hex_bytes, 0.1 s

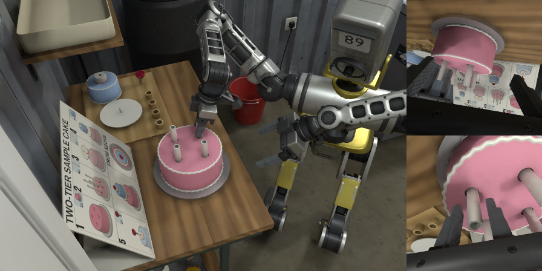R -44 724 728, -27 96 -2, 6 0 -100, 34. L 136 707 629, -76 63 13, -13 4 -99, 110. Base. Camera 862, -3 72 69, 100 4 0

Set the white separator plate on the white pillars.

7AD7F7712800800800B0F800800800800800800000800800800
